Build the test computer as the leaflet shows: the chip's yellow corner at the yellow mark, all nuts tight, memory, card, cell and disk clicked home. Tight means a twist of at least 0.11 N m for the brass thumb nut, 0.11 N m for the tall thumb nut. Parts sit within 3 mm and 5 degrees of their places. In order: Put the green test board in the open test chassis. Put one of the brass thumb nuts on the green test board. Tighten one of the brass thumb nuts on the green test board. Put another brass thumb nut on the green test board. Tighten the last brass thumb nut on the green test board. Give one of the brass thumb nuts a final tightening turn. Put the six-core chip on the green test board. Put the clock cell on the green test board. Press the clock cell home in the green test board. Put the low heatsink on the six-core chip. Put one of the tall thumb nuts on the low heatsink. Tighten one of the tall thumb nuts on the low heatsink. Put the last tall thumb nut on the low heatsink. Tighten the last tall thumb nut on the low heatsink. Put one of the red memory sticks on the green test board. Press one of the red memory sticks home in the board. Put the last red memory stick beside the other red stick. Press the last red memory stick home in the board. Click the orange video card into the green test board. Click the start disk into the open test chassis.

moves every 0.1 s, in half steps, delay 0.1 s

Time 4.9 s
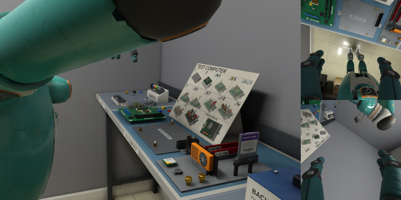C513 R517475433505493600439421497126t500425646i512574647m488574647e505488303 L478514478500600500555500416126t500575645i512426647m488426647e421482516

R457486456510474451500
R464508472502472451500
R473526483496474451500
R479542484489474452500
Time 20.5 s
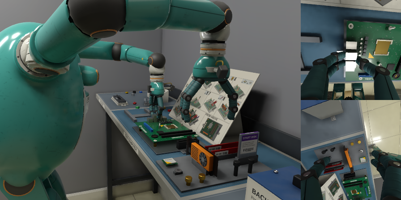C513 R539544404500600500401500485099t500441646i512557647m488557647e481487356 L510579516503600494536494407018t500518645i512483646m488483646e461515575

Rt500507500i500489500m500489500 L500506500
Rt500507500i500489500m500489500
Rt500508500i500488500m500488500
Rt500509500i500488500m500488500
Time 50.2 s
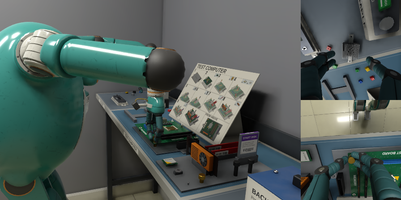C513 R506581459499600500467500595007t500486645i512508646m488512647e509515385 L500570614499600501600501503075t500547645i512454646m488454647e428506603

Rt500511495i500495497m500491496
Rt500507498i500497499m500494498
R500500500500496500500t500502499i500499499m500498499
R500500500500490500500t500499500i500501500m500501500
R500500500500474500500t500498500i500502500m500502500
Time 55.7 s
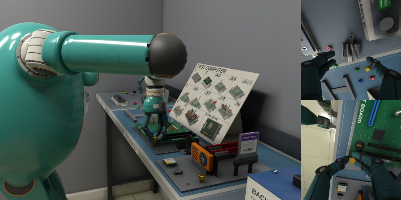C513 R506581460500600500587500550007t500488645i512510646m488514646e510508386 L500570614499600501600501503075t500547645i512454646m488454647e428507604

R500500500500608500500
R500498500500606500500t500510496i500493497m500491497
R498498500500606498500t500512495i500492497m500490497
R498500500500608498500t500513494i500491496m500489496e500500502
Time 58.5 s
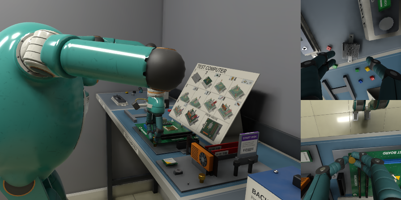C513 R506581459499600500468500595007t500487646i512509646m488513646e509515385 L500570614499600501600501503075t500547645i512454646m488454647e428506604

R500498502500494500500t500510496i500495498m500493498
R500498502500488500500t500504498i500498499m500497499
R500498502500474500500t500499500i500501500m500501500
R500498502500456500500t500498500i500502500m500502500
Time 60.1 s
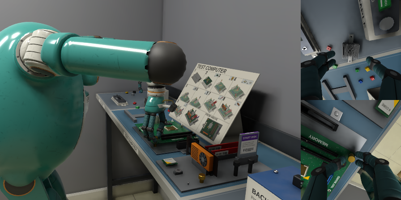C513 R506581460499600500449499414021t500480645i512518646m488518646e510512386 L500570614499600501600501503075t500547645i512454646m488454647e428506603

R498500500500394502500
R498500500500392502500
R498500500500392500500
R498498500500394500500e500490500
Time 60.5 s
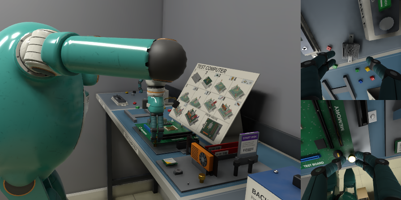C513 R506581460499600500528500404021t500480645i512518646m488518646e510510387 L500570614499600501600501503075t500547645i512454646m488454647e428506603

R498498500500394502500
R499500498500394502500
R499502498500396500500
R500500498500394500500
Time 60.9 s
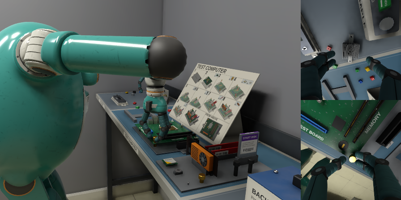C513 R506581460499600500588500453021t500480645i512518646m488518646e510509387 L500570614499600501600501503075t500547645i512454646m488454647e428506603

R500500498500392502500e500490500
R500500498500392502500
R500500498500394500500
R500500498500394500500
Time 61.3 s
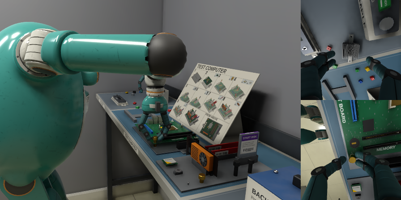C513 R506581460500600500595501532021t500480645i512518646m488518646e510507386 L500570614499600501600501503075t500547645i512454646m488454647e428506603

R502500499500392502500
R502500499500394502500
R502500499500394502500e502490500
R500500498500400500500
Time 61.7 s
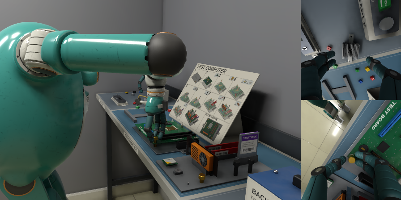C513 R506581459499600500542500591021t500480645i512518646m488518646e510507386 L500570614499600501600501503075t500547645i512454646m488454647e428506603

R500500500500438500500
hold
hold
R500500500500500500500
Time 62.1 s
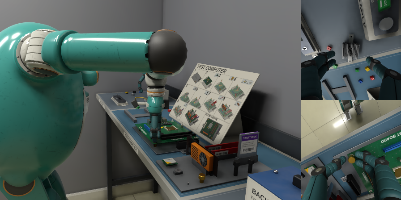C513 R506581459500600500505500600021t500480645i512518646m488518646e510506386 L500570614499600501600501503075t500547645i512454646m488454647e428506604

hold
Rt500504500i500496500m500496500
hold
Rt500504500i500495500m500495500
Rt500504500i500495500m500495500
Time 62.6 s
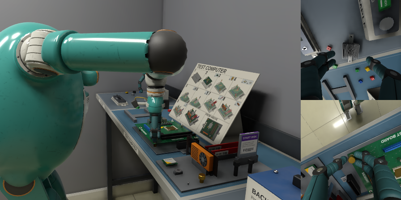C513 R506581459500600500505500600015t500483645i512515646m488515647e510506386 L500570614499600501600501503075t500547645i512454646m488454647e428506604

Rt500504500i500495500m500499500
Rt500504500i500495500
Rt500499500i500495500m500501500
Rt500506498i500496498m500493498
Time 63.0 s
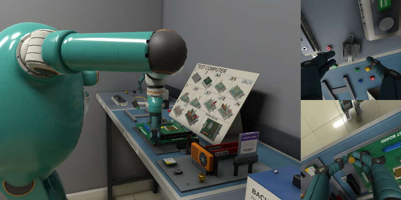C513 R506581459500600500505500600010t500486646i512511647m488515647e510506386 L500570614499600501600501503075t500547645i512454646m488454647e428507604

Rt500518492i500488494m500484494
Rt500522489i500485492m500481492
R500500500500508500500
R500500502500546500500t500521489i500485493m500481492
R498500501500586500500
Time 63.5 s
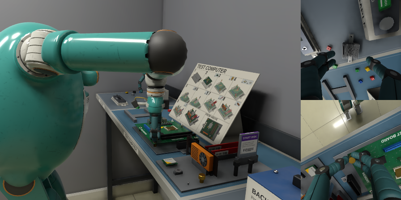C513 R506581459500600500507500600006t500488645i512509646m488513647e510506386 L500570614499600501600501503075t500547645i512454646m488454647e428507604

R498498501500604500500i500486494e500500500
R498498501500608500500
R498500501500608498500t500522488i500485493m500480491
R498500501500608498500
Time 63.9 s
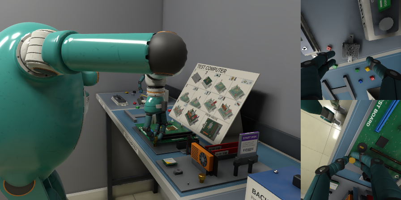C513 R506581459499600500572501569006t500488645i512508646m488513647e510507386 L500570614499600501600501503075t500547645i512454646m488454647e428506604

R500498502500610500500e500502502
R500498500500610500500t500524486i500482491m500477489
R498500500500610500500t500527485i500480490m500475488
R498500500500608500500t500528483i500479489m500474487
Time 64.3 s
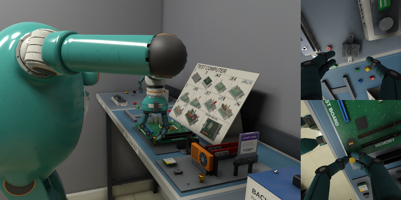C513 R506581460500600500600500494005t500488645i512508646m488513647e510508387 L500570614499600501600501503075t500547645i512454646m488454647e428506603

R498498500500608500500e502500500
R498498500500608500500
R498498500500608500500
R499498498500608500500
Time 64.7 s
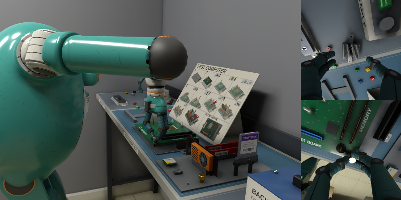C513 R506581460499600500563500422005t500489644i512508646m488513647e510509387 L500570614499600501600501503075t500547645i512454646m488454647e428507604

R497498497500610500500e498500500
R496498499500610500500
R496498499500608500500
R496498499500608500500
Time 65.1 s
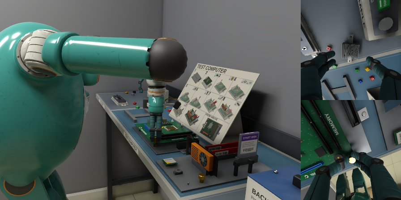C513 R507581460500600500486500401005t500489644i512508646m488513646e510510386 L500570614499600501600501503075t500547645i512454646m488454647e428506603

R494498499500608500500
R494498499500608498500e500500498
R494498499500610498500
R494498500500610500500
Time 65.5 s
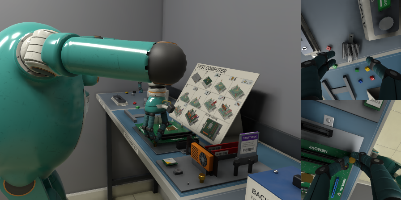C513 R507581460500600500412500453005t500488645i512508646m488512646e510512386 L500570614499600501600501503075t500547645i512454646m488454647e428507604

R496498501500608500500
R496498501500608500500e498502500
R496498501502608499500
R496498501502606499500
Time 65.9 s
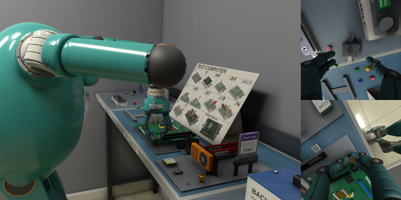C513 R507581459499600499403500522004t500488645i512507646m488512646e509513385 L500570614499600501600501503075t500547645i512454646m488454647e428506603

R495498503500584500500
R495498503500560500500i500481490
R497498503500542500500
R497498503500530500500e501494502
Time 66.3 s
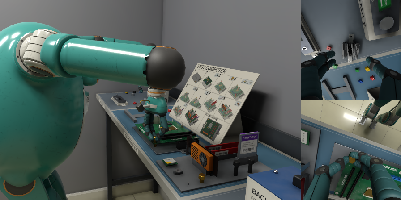C513 R507581459499600500435500576004t500488645i512507645m488512646e509514385 L500570614499600501600501503075t500547645i512454646m488454647e428506603

R497498503500518500500
R497498503500510500500
hold
hold
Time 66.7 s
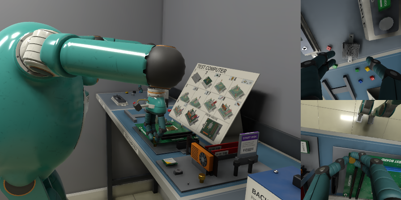C513 R507581459499600499448500586004t500488645i512507645m488512646e509513385 L500570614499600501600501503075t500547645i512454646m488454647e428506603

Rt500522488i500486493m500480491
Rt500508497i500495498m500493498
Rt500499500i500501500m500501500
Rt500498500i500502500m500502500
Rt500498500i500503500m500503500
Rt500497499i500505500m500504500
Rt500493500i500512501m500507500
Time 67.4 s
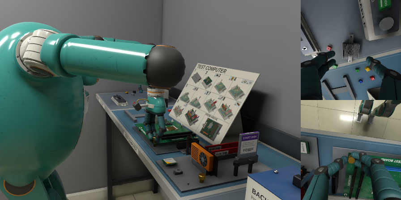C513 R506581459499600499448500586010t500484645i512509646m488514647e509513385 L500570614499600501600501503075t500547645i512454646m488454647e428506603

Rt500493500i500513501m500505500
Rt500496501i500508501
Rt500499500i500503500
Rt500501500
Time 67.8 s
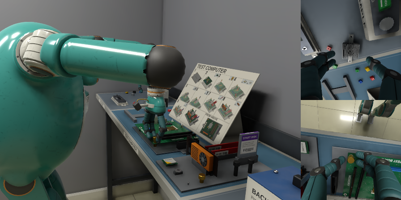C513 R506581459499600500448500586026t500478645i512521647m488520647e509513385 L500570614499600501600501503075t500547645i512454646m488454647e428506603

hold
R500496498
R500482500500490500500
R502468499500480500500
R511462482500474500500
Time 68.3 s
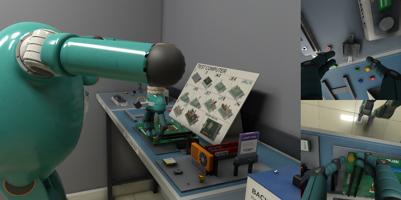C513 R506578459499600500444500583025t500478645i512521646m488520647e509512385 L500570614499600501600501503075t500547645i512454646m488454647e428506603

R519466464500474500500
R532478440500482500500
R543490420500488500500
R547498413500492500500
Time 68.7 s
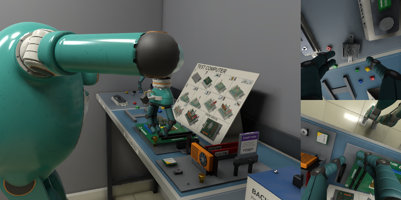C513 R512572449500600500431500573025t500478645i512521646m488520647e505507377 L500570614499600501600501503075t500547645i512454646m488454647e428506603

R548500409500494500500
R548500409500494500500
R548500409500492500500
R547500411498492500500
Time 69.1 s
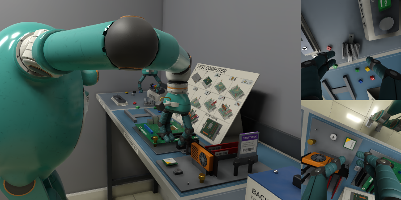C513 R523572429500600500427500569025t500478645i512521646m488520647e494501363 L500570614499600501600501503075t500547645i512454646m488454647e428506603

R547500411498494500500
R544500416500494500500
R540502422500494500500
R532508438
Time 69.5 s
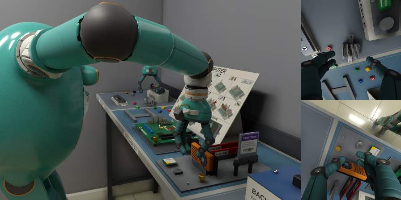C513 R533572410499600500424499565025t500478645i512521646m488520647e485497356 L500570614499600501600501503075t500547645i512454646m488454647e428506603

R523516456498496500500
R512520476
R504520493
R500514500
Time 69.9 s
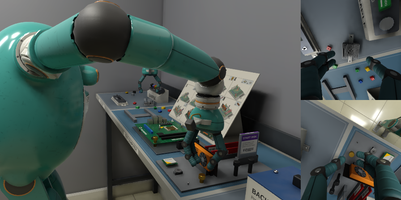C513 R537576402499600500422500563025t500478645i512521646m488520647e483497354 L500570614499600501600501503075t500547645i512454646m488454647e428506603

hold
hold
hold
hold
R501512502502500500500
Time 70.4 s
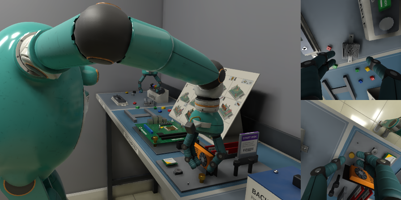C513 R537577402500600499423500563025t500478645i512521646m488520647e484498355 L500570614499600501600501503075t500547645i512454646m488454647e428506603

R501524502
R500528502502500499500e505504503
R501526502e505502503
R501522502
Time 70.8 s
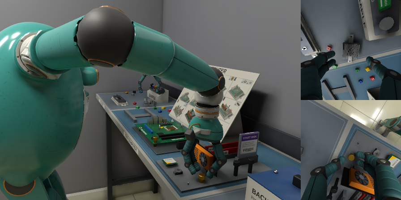C513 R537582403500600501423499563025t500478645i512521646m488520647e484499355 L500570614499600501600501503075t500547645i512454646m488454647e428506603

R502518500502500499500
R500510500
hold
hold
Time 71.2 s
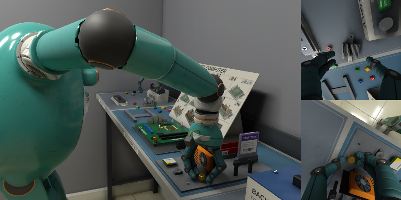C513 R537585403500600502423499563025t500478645i512521646m488520647e485500355 L500570614499600501600501503075t500547645i512454646m488454647e428506604

hold
Rt500505500i500495500m500494500
hold
Rt500505500i500495500m500494500
Rt500505500i500495500m500494500
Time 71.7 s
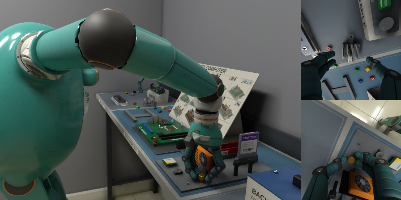C513 R537585403500600502423499563017t500482645i512517647m488516647e485500355 L500570614499600501600501503075t500547645i512454646m488454647e428507604

Rt500505500i500495500m500494500
Rt500502500i500495500m500494500
Rt500499500i500495500m500499499
Ri500495500
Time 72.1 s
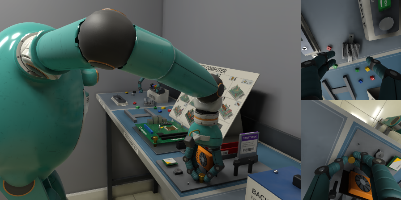C513 R537585403500600502423499563010t500485646i512512647m488512648e485500355 L500570614499600501600501503075t500547645i512454646m488454647e428507604

Rt500505498i500499499m500496498
Rt500511496i500497498m500492498
Rt500513495i500495497m500491497
Rt500511496i500494497m500491497
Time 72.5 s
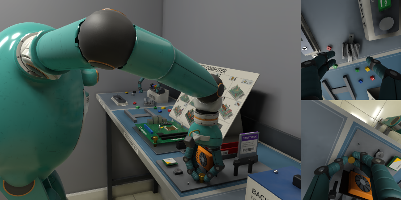C513 R537585403500600502423499563008t500486645i512511647m488511647e485500355 L500570614499600501600501503075t500547645i512454646m488454647e428507604

Rt500509497
hold
hold
R500484500
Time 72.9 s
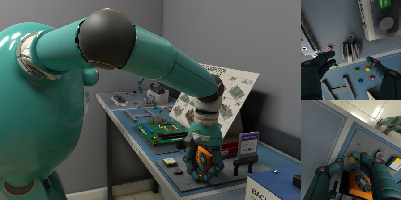C513 R537585403500600502423499563008t500486646i512511646m488511647e485500355 L500570614499600501600501503075t500547645i512454646m488454647e428507604

R500466500
R500450500
R499442504500498500500
R490444522500482502500
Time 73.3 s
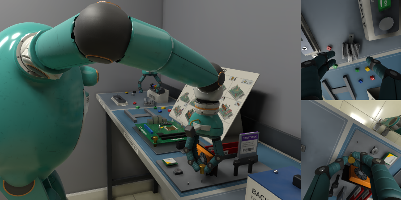C513 R537577403501600502422499563008t500486646i512511646m488511647e483497354 L500570614499600501600501503075t500547645i512454646m488454647e428507604

R481452545500462502500
R469470566500440500500
R462488583500426500500
R459498591500420502500
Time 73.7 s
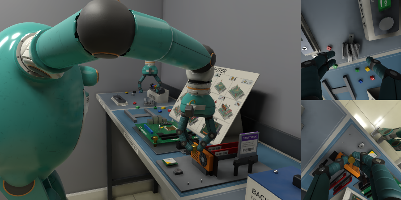C513 R532568414500600502405499532008t500486646i512511646m488511647e484495356 L500570614499600501600501503075t500547645i512454646m488454647e428507604

R461500591500420502500e545518536
R465500590500420500500
R471500592500420500500
R481500590502420500500
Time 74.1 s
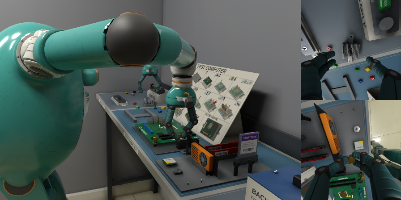C513 R523568434499600501404499471008t500486646i512511646m488511647e494500363 L500570614499600501600501503075t500547645i512454646m488454647e428506604

R491498593502418500500
R499498593500420500500
R505498594500420498500
R507498595502420499500e539512584
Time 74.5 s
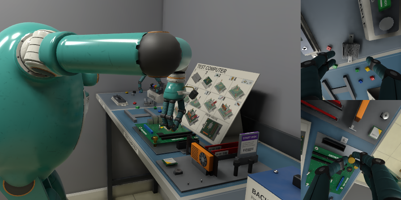C513 R522568455499600501440500420008t500486646i512511646m488511647e506506379 L500570614499600501600501503075t500547645i512454646m488454647e428507604

R508498593502420499500
R508498593500418498500
R505500594500418498500t500510496i500494498m500491497
R507496595500418498500
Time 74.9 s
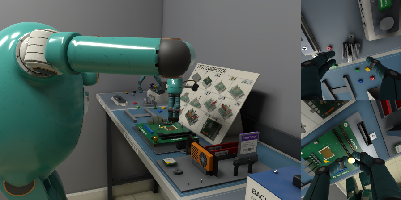C513 R523567476499600501498501400008t500486646i512511646m488511647e514509398 L500570614499600501600501503075t500547645i512454646m488454647e428506603

R508496593500420498500t500511495i500493497m500490496
R508498593502418499500t500509496i500494498m500491497
R508498593502418499500
R508496593500418498500t500510496i500493497m500490496
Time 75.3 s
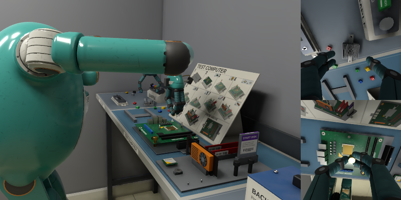C513 R525567497499600502557502418008t500487645i512511646m488511647e517511419 L500570614499600501600501503075t500547645i512454646m488454647e428506603

R506498592501418496500t500512495i500492497m500489495
R506502590501422496500t500513494i500491496m500488495
R507508580500430498500
R504526557500450498500
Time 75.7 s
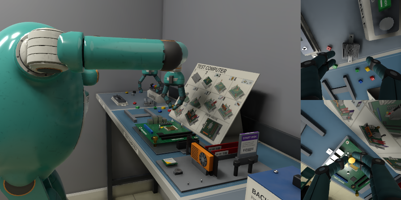C513 R526567517500600502593501464007t500487645i512511646m488511647e514510440 L500570614499600501600501503075t500547645i512454646m488454647e428506603

R502540532500470498500
R501540511500486498500t500511496i500493497m500489496
R501528502t500509497i500494498m500491497
R500514500
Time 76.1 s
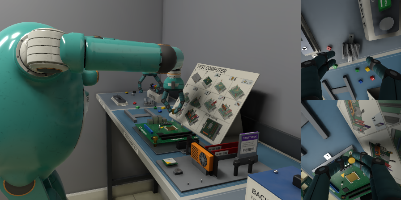C513 R527575523500600502599500483007t500487645i512511646m488511647e511513449 L500570614499600501600501503075t500547645i512454646m488454647e428506603

R500506500
hold
hold
hold
R498506500500500502500
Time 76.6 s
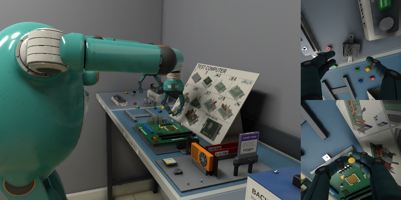C513 R527576523500600502599500483008t500486646i512511646m488511647e511514449 L500570614499600501600501503075t500547645i512454646m488454647e428506603

R496512499498500501500
R496516499498500501500
R498514500498500501500
R500512500
